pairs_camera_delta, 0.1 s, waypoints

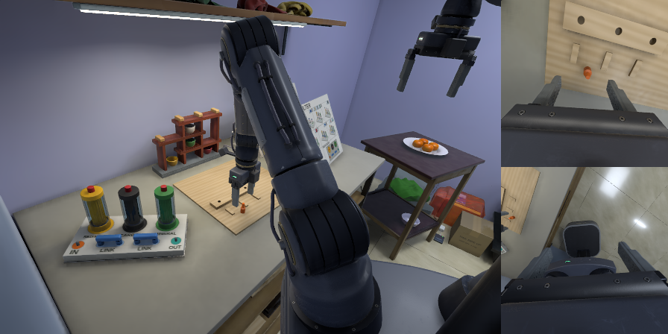R 433 -191 632, -8 86 50, 99 13 -6, 110. L -24 99 866, -8 86 50, 57 -37 73, 76. Base. Camera 603, 8 -86 -50

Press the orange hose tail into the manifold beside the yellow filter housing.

R: position x=-1 y=+0 z=+0 rotation rx=+0.0 ry=+0.0 rz=+0.0 | L: position x=+3 y=+1 z=+6 rotation rx=+0.2 ry=-0.1 rz=-0.2 | base forward=+0 left=+0 turn_left=+0.0
